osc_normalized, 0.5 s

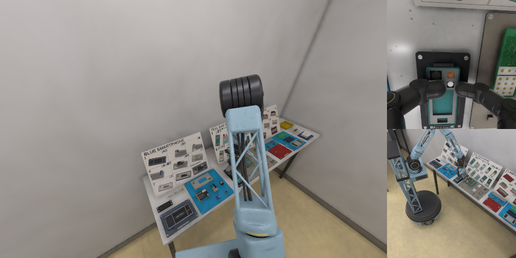R 586 -203 839, 3 -7 -100, 36 -93 7, 13, tips 0 -20 157, 30 120 160, 0 16 160, -30 118 163. Base. Camera 27 189 1634, 82 -13 -56, -16 -99 0

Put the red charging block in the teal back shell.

[0.008, -0.208, 0.101, 0.033, -0.054, -0.013, 0.81, 0.000, 0.008, -0.001, 0.000, 0.015, -0.018, 0.000, 0.012, 0.000, 0.000, 0.022, -0.022, 0.000, 0.000, 0.000]
